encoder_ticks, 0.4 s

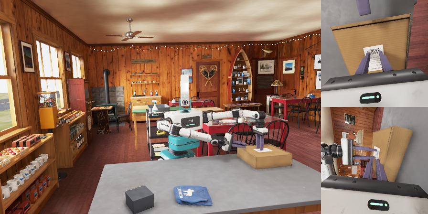R joints 95 14 -110 87 -52 -4 59, 550 201 141, 34 91 -26, -9 -24 -97, 12. L joints 103 35 -99 56 -81 95 -91, 595 325 109, 0 2 -100, -93 36 0, 36. Torso joints 255. Base. Camera 1606 -1118 672, -86 48 -13, 49 87 -4
3128,2206,801,3041,1451,2008,2721,12,3226,2451,918,2686,1126,3131,1009,36,255,0,0,2048

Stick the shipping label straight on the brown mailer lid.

3128,2206,801,3041,1451,2008,2721,12,3220,2454,918,2730,1124,3123,1044,36,255,0,0,2048
